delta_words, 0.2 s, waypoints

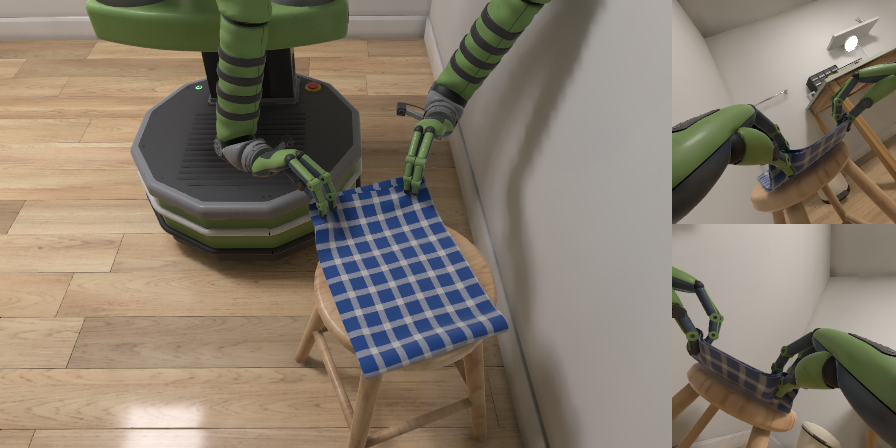R -25 621 586, 58 44 -68, 28 -90 -34, 0, tips 14 39 147, 30 49 142, 5 54 143. L 133 621 644, -27 56 -78, 17 83 54, 2, tips 15 -35 147, 21 -52 144, 6 -51 143. Camera 1105, 0 74 67, 100 0 0

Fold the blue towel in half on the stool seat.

R left 10 up 35 away 24 tipaway 7 cw 1 tipleft 5t504537489i489481491m500484493 L left 8 up 36 away 25 tipaway 8 ccw 1 close 2t504460490i497526487m499513494
